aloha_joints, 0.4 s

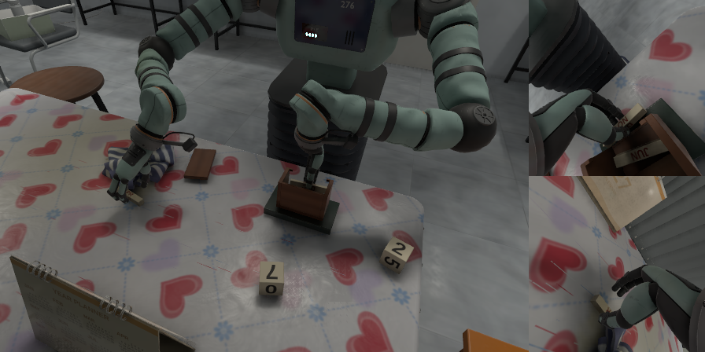R joints 54 47 -43 92 55 -100 83, 606 -272 38, -5 -23 -97, 98 -19 0, 40, tips 12 13 105, 18 66 105, 3 66 106. L joints 66 34 -57 103 121 -125 -52, 434 72 48, 41 5 -91, 90 11 41, 10, tips 13 -29 104, 18 -51 106, 3 -52 105. Torso joints 186. Base. Camera 963 171 530, -70 -28 -66, -39 92 3
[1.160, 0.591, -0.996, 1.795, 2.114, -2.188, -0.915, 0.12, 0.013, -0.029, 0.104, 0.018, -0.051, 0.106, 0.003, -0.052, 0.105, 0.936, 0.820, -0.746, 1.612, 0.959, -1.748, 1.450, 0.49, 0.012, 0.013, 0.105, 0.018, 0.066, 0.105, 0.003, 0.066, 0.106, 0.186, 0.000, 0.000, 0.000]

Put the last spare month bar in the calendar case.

[1.170, 0.579, -0.995, 1.764, 2.118, -2.204, -0.962, 0.00, 0.014, -0.040, 0.101, 0.018, -0.044, 0.103, 0.003, -0.049, 0.104, 0.936, 0.820, -0.746, 1.612, 0.959, -1.748, 1.450, 0.49, 0.012, 0.013, 0.105, 0.018, 0.065, 0.105, 0.003, 0.066, 0.106, 0.186, 0.000, 0.000, 0.000]
